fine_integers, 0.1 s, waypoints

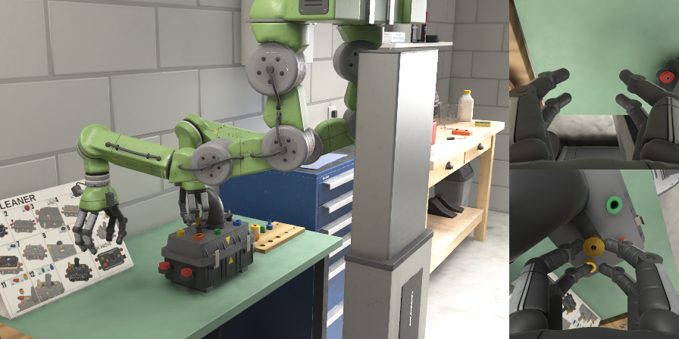R 439 62 970, 0 0 -100, -87 50 0, 22, tips 18 -19 147, 18 19 147, -18 13 145, -18 -12 145. L 502 340 972, 0 -1 -100, 0 -100 1, 63, tips 19 39 147, 18 -40 147, -18 -40 146, -18 39 147. Base. Camera -584 1255 1480, 55 -80 -23, -82 -57 1
43904,6250,96997,-15752,27165,2,2178,1824,-1905,14664,1842,1873,14671,-1842,1340,14484,-1842,-1242,14474,50175,34004,97200,31316,-51,-47,6305,1892,3944,14669,1842,-3961,14709,-1842,-3975,14618,-1842,3946,14660,0,0,0

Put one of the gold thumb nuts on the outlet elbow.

43907,6284,97105,-15599,27276,-3,743,1826,-1781,14659,1842,1769,14666,-1842,1397,14500,-1842,-1300,14490,50186,34017,97192,31389,-60,28,6218,1890,3938,14673,1842,-3953,14715,-1842,-4008,14620,-1842,3915,14658,7,-50,-3
